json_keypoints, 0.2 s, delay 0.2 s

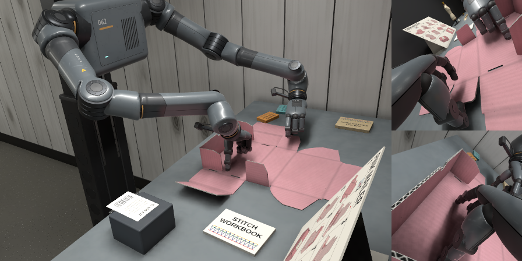R 547 36 14, 0 2 -100, -4 100 2, 74, tips 17 -16 120, 29 104 124, 6 44 75, -13 40 67. L 656 232 27, 11 -27 -96, -35 89 -29, 28, tips 17 -16 108, 27 -76 109, 6 -44 75, -13 -40 67. Base. Camera 1089 -875 627, -55 72 -43, 81 58 -8
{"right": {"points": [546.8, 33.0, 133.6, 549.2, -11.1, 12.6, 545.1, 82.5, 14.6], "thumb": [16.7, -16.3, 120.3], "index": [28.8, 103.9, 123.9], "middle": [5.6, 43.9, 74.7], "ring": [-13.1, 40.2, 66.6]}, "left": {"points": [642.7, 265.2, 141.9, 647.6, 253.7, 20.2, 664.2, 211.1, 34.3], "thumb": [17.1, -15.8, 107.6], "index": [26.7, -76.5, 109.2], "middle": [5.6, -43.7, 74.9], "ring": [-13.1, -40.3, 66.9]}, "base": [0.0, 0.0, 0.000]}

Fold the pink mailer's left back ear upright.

{"right": {"points": [546.9, 30.7, 113.4, 548.6, -7.2, -7.0, 545.3, 71.2, -6.1], "thumb": [16.7, -7.7, 122.3], "index": [27.1, 89.9, 126.9], "middle": [5.6, 43.9, 74.9], "ring": [-13.2, 40.2, 66.7]}, "left": {"points": [643.8, 257.0, 161.9, 651.8, 236.5, 41.6, 667.6, 196.2, 58.5], "thumb": [18.0, -16.5, 106.9], "index": [26.6, -76.8, 108.5], "middle": [5.6, -43.7, 75.7], "ring": [-13.1, -40.3, 67.2]}}
